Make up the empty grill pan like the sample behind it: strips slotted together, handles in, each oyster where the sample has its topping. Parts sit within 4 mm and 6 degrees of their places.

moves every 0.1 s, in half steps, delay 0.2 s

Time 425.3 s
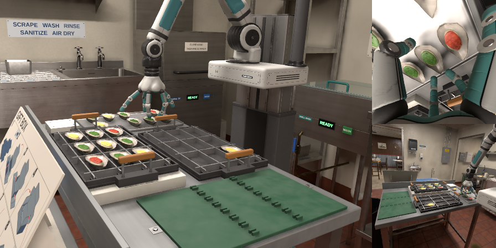C515 R469581596500600500546500411077t500431647i611464629m522530647r480527647l389464630e518432616

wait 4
R502504499
R502510499500498500500
R500522500
R501530502
R501524502
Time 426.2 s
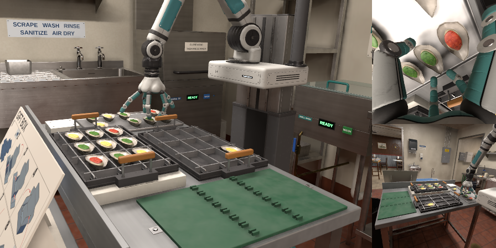C515 R469582595500600500546500411079t500431647i611464629m522531647r479528647l389464630e517432616

R501514502
hold
hold
hold
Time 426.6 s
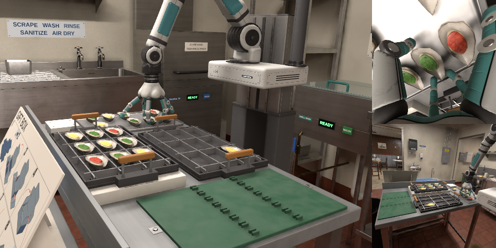C515 R469588595500600500546500411079t500431647i611464629m522531647r479528647l389464630e513435614

Rt500510500m498496501r503497501
hold
Rm497496500r503497500
Rt500504500m496495499r504495499
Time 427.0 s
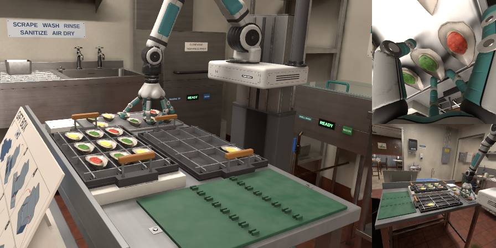C515 R469588595500600500546500411074t500435647i611464629m522530647r480527648l389464630e513435614

Rm496495499r504495499
Rt500503500m496495499r504495499
Rt500504499m495495498r504494498
Rt500505498m494495497r505494497
Rt500507498m493494497r506494497
Rt500508499m492495497r507494497
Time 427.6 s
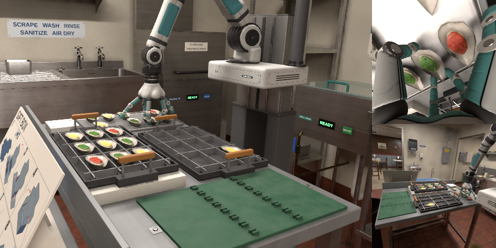C515 R469588595500600500546500411065t500439647i611464629m520526648r483523648l389464630e513435614

Rt500509500r508495497
hold
hold
R501490502
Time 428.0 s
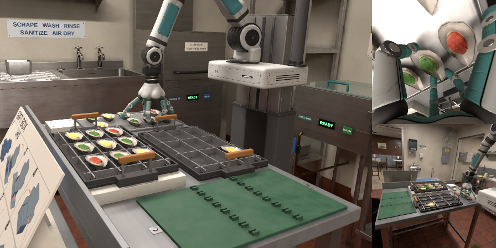C515 R469588595500600500546500411064t500440646i611464629m519526647r483523648l389464630e513435614

R503480501
R509458492
R521436480501502502500
R543424455
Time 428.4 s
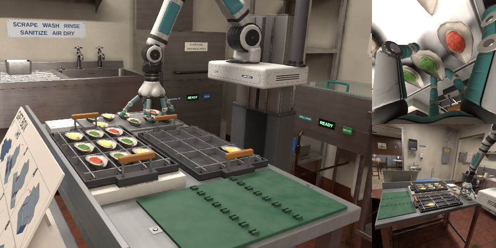C515 R469585595500600500546500411064t500441646i611464629m519526647r483523648l389464630e515434615

R563426428501502502500
R581444407503504501500
R593466395503504501500
R597492391503504501500
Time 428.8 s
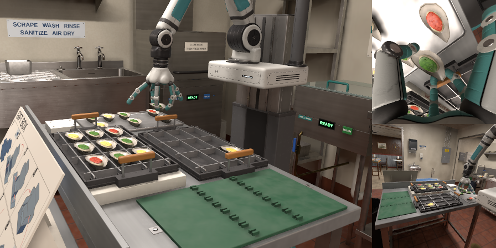C515 R479570583498600501545502411064t500441646i611464629m519526647r483523648l389464630e529426615

R599510389503504501500
R599526389503504501500
R599536389503506501500
R597540391503506501500
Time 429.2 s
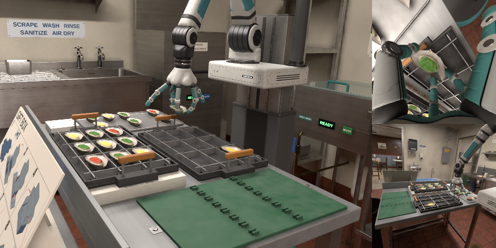C515 R500569559497600505542506409064t500441646i611464629m519526647r483523648l389464630e539425606

R593540395503504501500
R579534411
R561528432500502500500
R539516460
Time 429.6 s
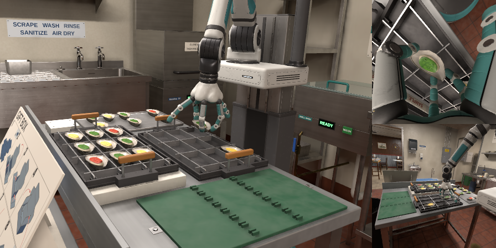C515 R520577535496600508538509408064t500441646i611464629m519526647r483523648l389464630e544432589

R519508481
hold
R501500502
hold
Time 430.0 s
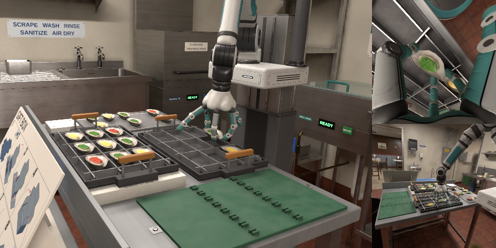C515 R527581527496600509538510408064t500441646i611464629m519526647r483523648l389464630e547437581

R501498502
hold
R500504504
R500512504499500503500
R500518504
R502518503
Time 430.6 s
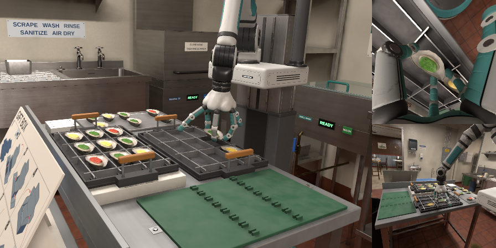C515 R527581527496600508538509408064t500441646i611464629m519526647r483523648l389464630e547437580

R502514503
R500508504
hold
hold
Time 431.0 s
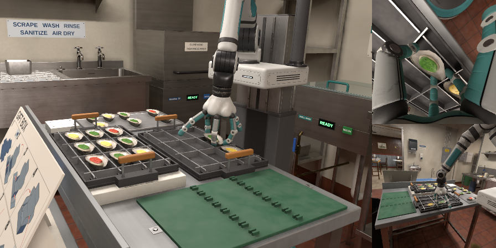C515 R527586527495600508537510408064t500441646i611464629m519526647r483523648l389464630e547439578

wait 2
Rt500490500m500499500r498502500
Rt500486499m500499500r497504500
Rt500486499m499500500
R501498502t500490499m500501500r499503500
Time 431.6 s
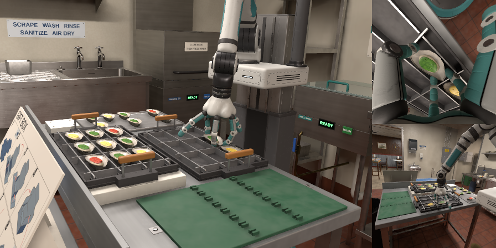C515 R527586527495600508537510408065t500440646i611464629m519526647r483523648l389464630e547440578

Rt500499500r501500500
Rt500503501r501499500
Rt500505501
hold
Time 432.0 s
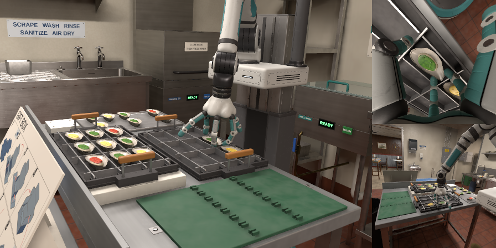C515 R527586527495600508537510408077t500425645i611464629m519526647r481526648l389464630e547440578

Rr500499500
Rr500500499
Rm501501499
hold
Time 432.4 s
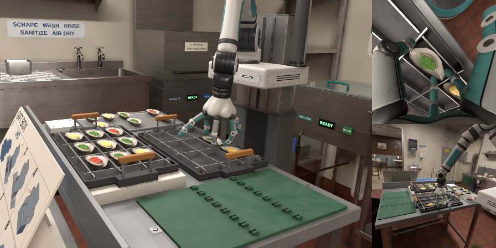C515 R527586527495600508537510408073t500430646i611464629m519526647r481525648l389464630e547440578

R499496503
R499490503m501501500r499501500
R499480503
R498458508
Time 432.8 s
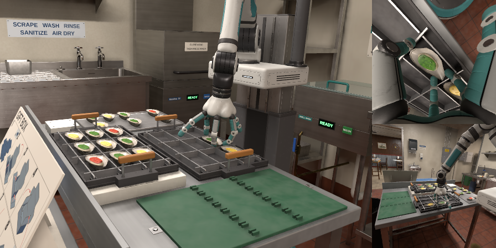C515 R527586527495600508538510408074t500430646i611464629m520527646r481525647l389464630e547440578

R493438519
R477432543
R461440569497500499500
R444462596497498499500
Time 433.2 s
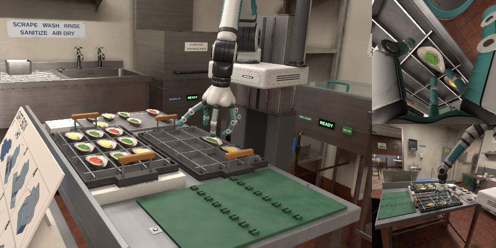C515 R525576529495600508538509408075t500430646i611464629m520528647r481526647l389464630e548435584

R433482617499498498500
R428494627499498498500
R426498628497500499500
R426498631497500499500
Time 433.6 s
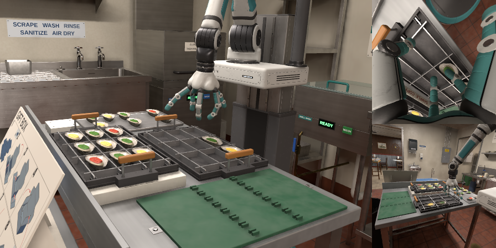C515 R513569551496600506539507408075t500430646i611464629m520528647r481526647l389464630e546426600

R426500631499498498500
R426504631499498498500
R424510632499498498500
R424520632
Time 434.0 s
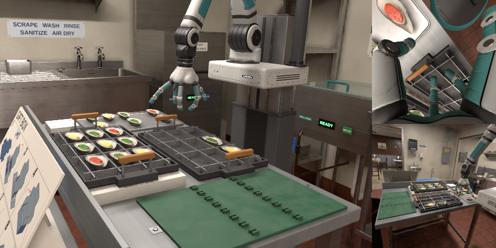C515 R498569579498600503540504408075t500430646i611464629m520528647r481526647l389464630e542422614

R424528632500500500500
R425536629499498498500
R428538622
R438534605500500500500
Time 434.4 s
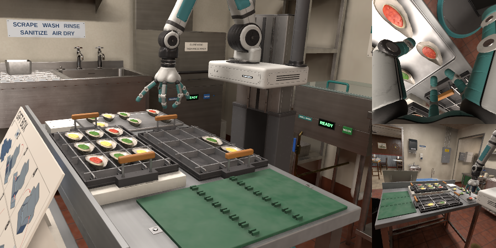C515 R482574607499600501540501409075t500430646i611464629m520528647r481526647l389464630e533423623

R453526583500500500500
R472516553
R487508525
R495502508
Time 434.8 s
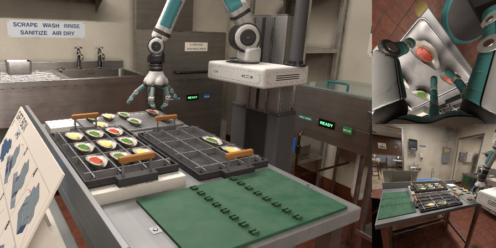C515 R470580628501600499541499409075t500430646i611464629m520528647r481526647l389464630e520428631

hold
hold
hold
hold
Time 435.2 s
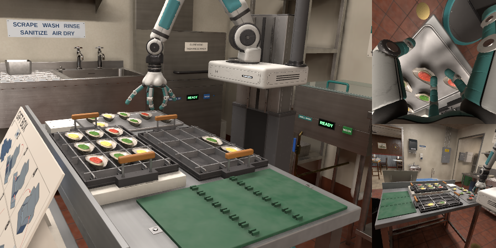C515 R469581629500600500541500409075t500430646i611464629m520528647r481526647l389464630e518429632

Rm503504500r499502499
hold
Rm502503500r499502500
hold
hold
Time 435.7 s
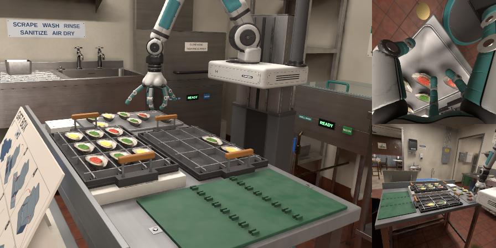C515 R469581629500600500541500409078t500430646i611464629m522530647r480527646l389464630e518429632

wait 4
R497494495
R492488484
R483490461
R475496440
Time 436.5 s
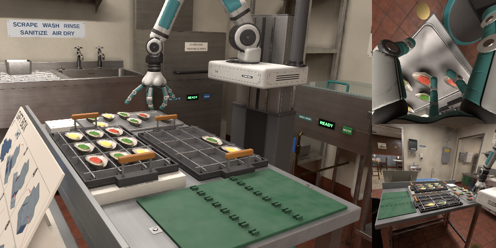C515 R469580628500600500541500409079t500430646i611464629m523531647r479528647l389464630e518429632

R470498432
R469500435
R479504454
R490508476498500501500
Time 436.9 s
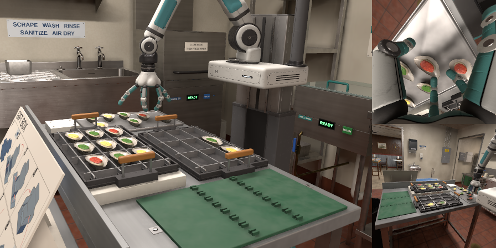C515 R463580616500600501541500409079t500430646i611464629m523531647r479528647l389464630e517431627

hold
R500500500
hold
hold
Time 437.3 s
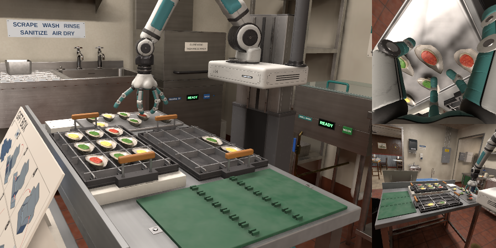C515 R460581611500600500541500409079t500430646i611464629m523531647r479528647l389464630e514433623

R501504502
R501512502
R500522500
R503530501
R503526501
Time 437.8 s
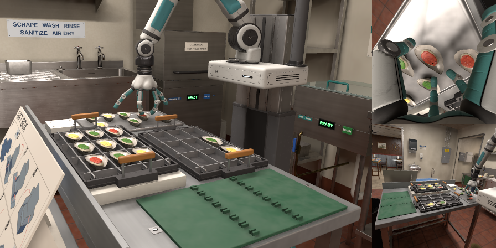C515 R460582611500600500541500409079t500430646i611464629m523531647r479528647l389464630e513434623

R501514502
R501504502
hold
hold
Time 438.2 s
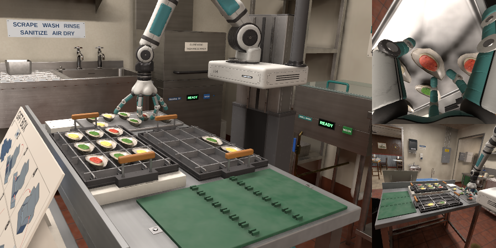C515 R460588610500600500541500409079t500430646i611464629m523531647r479528647l389464630e509436622

hold
Rt500511500m498497501r502497501
hold
Rm497497501r502497501
Rm497495500r503496500
Rm496495499r504495499
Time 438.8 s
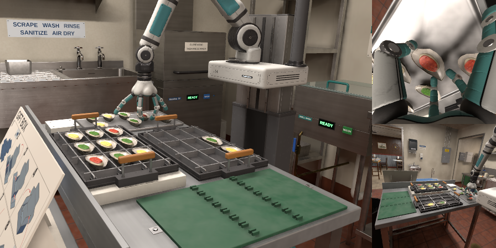C515 R460588610500600500541500409072t500438646i611464629m522530647r480527648l389464630e509437622

Rt500502501m496494499r504495499
Rt500503501m495493498r504494498
Rt500505501m494493497r505494498
Rt500506501m493494497r506494497
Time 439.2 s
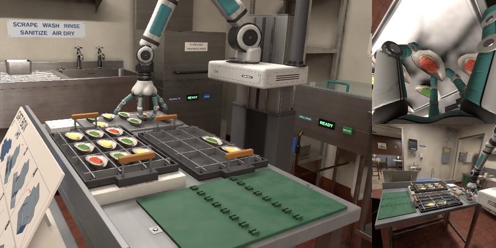C515 R460588610500600500541500409066t500439647i611464629m520526648r482523648l389464630e509437622

Rt500507500m493494497r508495497
Rt500508499m492495497r509495497
hold
hold
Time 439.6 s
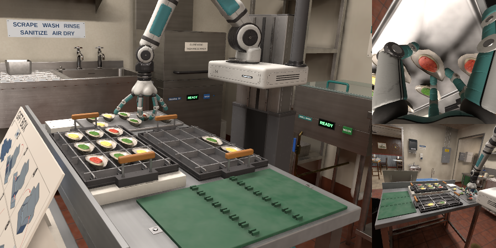C515 R460588610500600500541500409064t500440648i611464629m519525647r483522648l389464630e509437622

R501492502
R503482501
R505460497
R511440491
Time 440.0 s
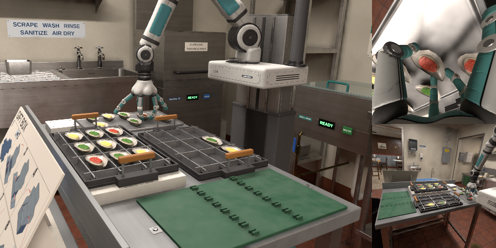C515 R460587611500600500541500409064t500441647i611464629m519525648r483523648l389464630e509436622

R526428474
R544426454503502501500
R566432428504502502500
R583444411504502502500
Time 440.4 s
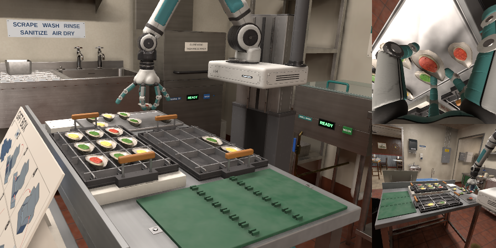C515 R464574606500600500541500409064t500440647i611464629m519525648r483523648l389464630e519430623

R594466402503502501500
R597486398503502501500
R596502396503502501500
R596514396503502501500
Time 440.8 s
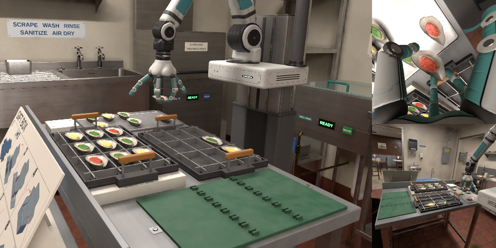C515 R482564586498600504539504408064t500441647i611464629m519525648r483523648l389464630e536423619

R595534399503502501500
R590552402503500501500
R574562419503500501500
R557560441
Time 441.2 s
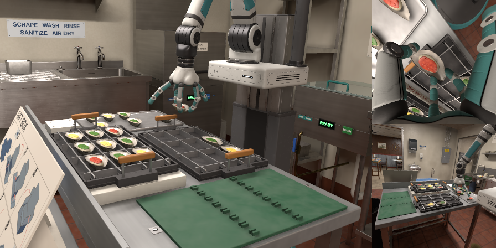C515 R502569564496600507538508408064t500441647i611464629m519525648r483523648l389464630e541424609

R536544466
R517524485
R505508497
hold
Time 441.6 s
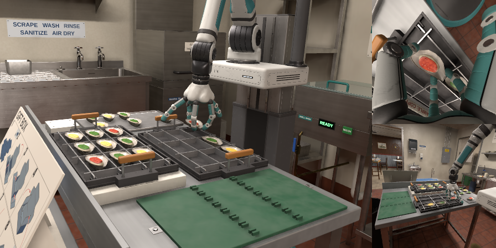C515 R512580552495599509537510408064t500441647i611464629m519525648r483523648l389464630e541430594

hold
R502504503
R502512503499500503500
R502518503
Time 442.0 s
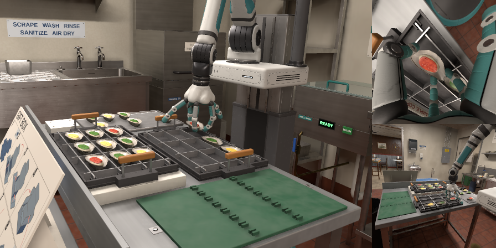C515 R512581551496600508538509408064t500441647i611464629m519525648r483523648l389464630e540431593

R502520503
R502514503
R500506504
R499502503
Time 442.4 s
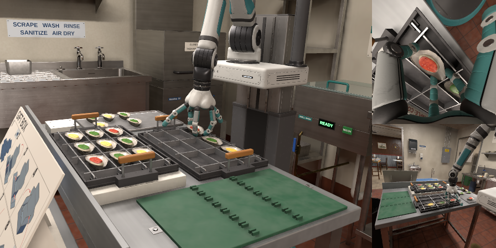C515 R513585552495600508537510408064t500441647i611464629m519525648r483523648l389464630e539433590

hold
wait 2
Rt500487499m502503500r498503500
Rt500486499m503504500r497504500
Rt500486499
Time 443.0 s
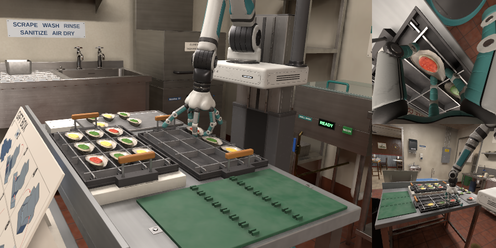C515 R513586552494600508537510408064t500441647i611464629m519525648r483523648l389464630e539434589

Rr499502500
Rt500500501m499500500
Rt500504501m499498500r501499500
hold
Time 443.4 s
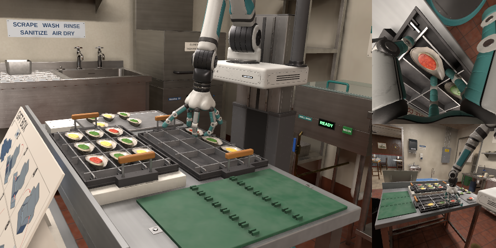C515 R513586552494600508537510408079t500426646i611464629m522529648r481526648l389464630e539434589

hold
hold
R500490504m500500499r499501499
R497478507m500501499
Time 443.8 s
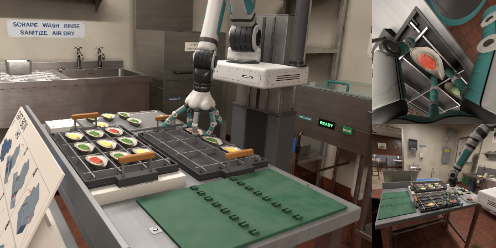C515 R513586552494600508537510408074t500430647i611464629m521527648r482525648l389464630e539434589

R486456516
R469436529497500499500
R440428551
R413432573499498498500
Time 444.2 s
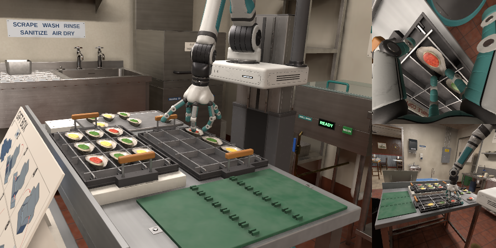C515 R511579554494600508538509408075t500430647i611464629m521528647r481526647l389464630e540431593

R396452586498498497500
R385476592496498498500
R381498597497498499500
R381514597497498499500
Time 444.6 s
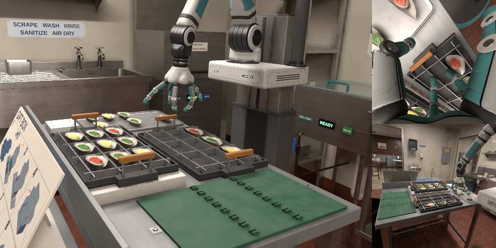C515 R492567570497600505539506408075t500430647i611464629m521528647r481526647l389464630e539424609

R381528597499500498500
R382538599499500498500
R384542598497498499500
R386542594497498499500
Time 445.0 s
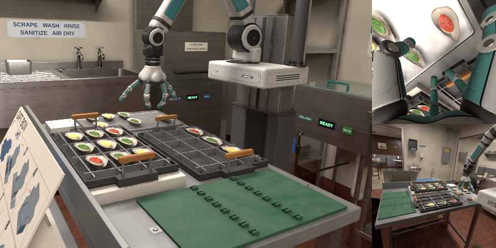C515 R466571590499600502540503408075t500430647i611464629m521528647r481526647l389464630e526427615

R404536581
R426528562500500500500
R455518537
R478508518
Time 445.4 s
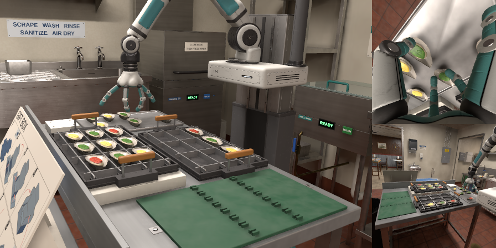C515 R444579609500600500541500409075t500430647i611464629m521528647r481526647l389464630e509437622

R493502507499498503500
hold
R503500501500500500500
hold
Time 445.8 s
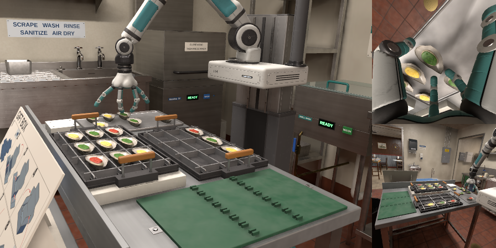C515 R440581613500600500541500409075t500430647i611464629m521528647r481526647l389464630e504440624

hold
R502502499
R502510499
R502522499
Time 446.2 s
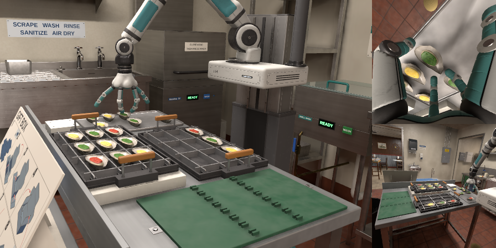C515 R440581613500600500541500409075t500430647i611464629m521528647r481526647l389464630e504440624

R501530502
R501524502
R501514502
R503506501
